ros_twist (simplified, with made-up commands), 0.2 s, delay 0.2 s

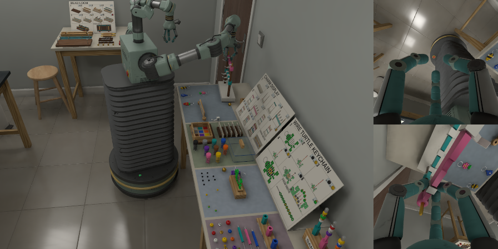R 588 -108 1041, -3 0 -100, -94 34 3, 12, tips 0 -23 148, 7 5 147, -8 5 146. L 327 318 1036, 0 0 -100, 76 -65 0, 32, tips 0 24 146, 21 -12 147, -21 -12 147. Base. Camera -349 -1696 1867, 31 73 -61, 93 -36 3

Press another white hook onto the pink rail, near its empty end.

right_twist: {linear: {x: -0.001, y: 0.002, z: -0.011}, angular: {x: 0.00, y: 0.00, z: 0.00}}
right_gripper: {position: 0.000}
right_thumb: {thumb_x: 0.000, thumb_y: 0.000, thumb_z: 0.000}
right_index: {index_x: -0.001, index_y: 0.005, index_z: 0.002}
right_middle: {middle_x: -0.004, middle_y: 0.008, middle_z: 0.004}
left_twist: {linear: {x: 0.000, y: 0.000, z: 0.000}, angular: {x: 0.00, y: 0.00, z: 0.00}}
left_gripper: {position: 0.032}
left_thumb: {thumb_x: 0.000, thumb_y: 0.000, thumb_z: 0.000}
left_index: {index_x: 0.000, index_y: 0.000, index_z: 0.000}
left_middle: {middle_x: 0.000, middle_y: 0.000, middle_z: 0.000}
cmd_vel: {linear: {x: 0.000, y: 0.000}, angular: {z: 0.00}}
